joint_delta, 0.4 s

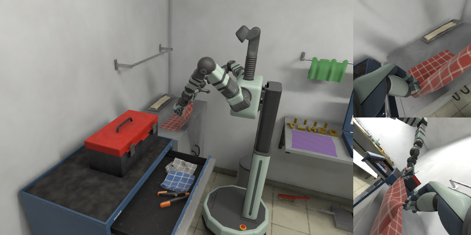R joints 111 64 45 112 -6 -32 -103, 451 -126 1045, 12 56 -82, 17 80 57, 0, tips 9 33 106, 17 40 105, 3 43 106, -11 38 102. L joints 145 24 20 127 8 5 4, 455 103 1046, -17 -42 -89, -98 2 17, 0, tips 13 -34 105, 18 -42 106, 3 -39 106, -11 -38 102. Torso joints 798. Base. Camera -22 1515 1734, 30 -85 -44, -94 -35 2

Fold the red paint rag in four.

R498498500497498501502500t506529488i500487494m501492495r500500500 L499499500495500494500500t501485494i499509496m501505497r500499500 B500500500
